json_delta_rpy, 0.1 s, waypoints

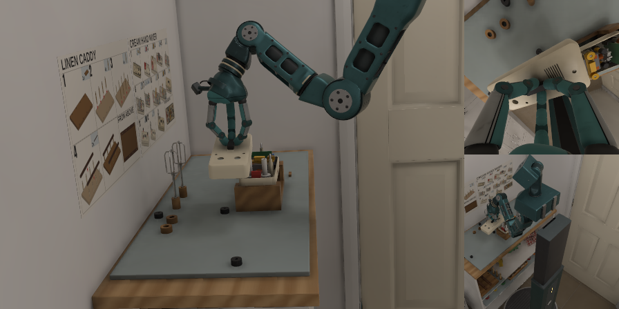R 504 -99 200, 1 1 -100, -85 -53 -1, 11, tips 0 -14 152, 11 6 150, -13 8 152. Base. Camera 311 1291 527, 13 -96 -25, -99 -12 -8

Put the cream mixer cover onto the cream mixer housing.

{"arm": {"position": {"x": -27.8, "y": -74.7, "z": 5.3}, "rotation": {"roll": -0.2, "pitch": 0.5, "yaw": -1.3}, "grip": 0.13, "thumb": {"thumb_x": -1.0, "thumb_y": 27.0, "thumb_z": -17.0}, "index": {"index_x": -25.9, "index_y": -14.9, "index_z": -20.0}, "middle": {"middle_x": 33.0, "middle_y": -22.0, "middle_z": -28.0}}, "base": {"forward": 0.2, "left": 0.0, "turn_left": 0.0}}
